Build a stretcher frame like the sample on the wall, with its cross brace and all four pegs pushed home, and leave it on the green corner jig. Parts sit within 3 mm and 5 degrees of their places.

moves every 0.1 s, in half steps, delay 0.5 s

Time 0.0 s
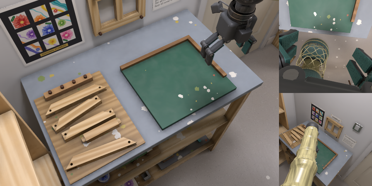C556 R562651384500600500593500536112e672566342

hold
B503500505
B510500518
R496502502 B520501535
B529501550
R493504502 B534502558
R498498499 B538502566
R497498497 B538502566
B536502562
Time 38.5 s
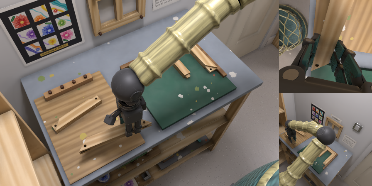C556 R494698350499600500458500591035e590587401

R602504580501494498500e636544520
R602504580e636550513
R602504580501496498500e639556507
R601502579501494498500e634564500
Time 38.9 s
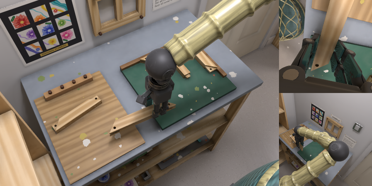C556 R516698367499600500454500589035e618592411

R602504577e633572494
R596508572501496498500e618576490
R582514564501496498500e598572490
R551522542
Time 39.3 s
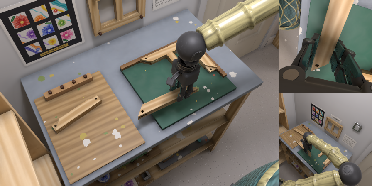C556 R538699385499600500451500587035e648602416

R521526519
R502520504
hold
R501500498
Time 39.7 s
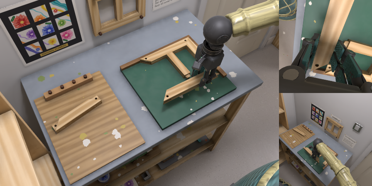C556 R560700401499600499448500586035e677618415

hold
hold
hold
hold
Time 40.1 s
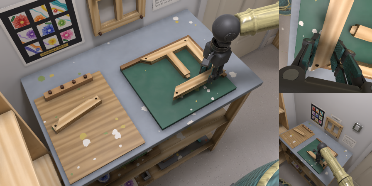C556 R566705407500600500447500585035e684625415

hold
R498500499
hold
R498498499
hold
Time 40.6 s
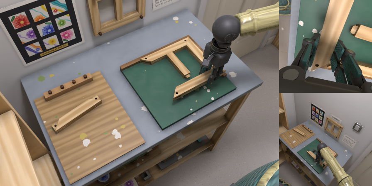C556 R566705407500600500448500585035e685625415

hold
R498514499
R497530497498500499500
R497538497
R499534502
R495520509
R489506520e492506507
R485502529
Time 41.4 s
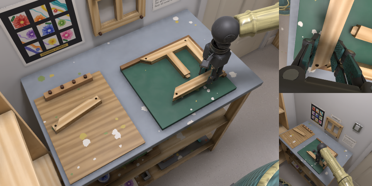C556 R566707407500600500448500585035e684625415

R485502534
R488502531
R487502526
R488502521
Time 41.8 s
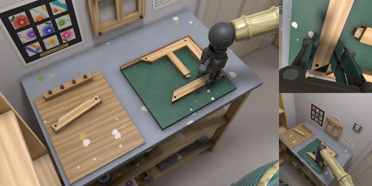C556 R565713408500600499448501585036e682625417

R490502515
hold
R497502503
hold
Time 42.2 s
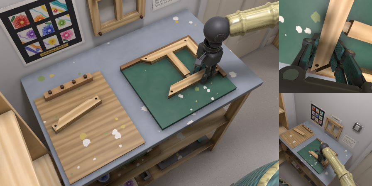C556 R562713414500600500447501585035e679625418

hold
R499502502
R497500500500500500511
hold
R498500499
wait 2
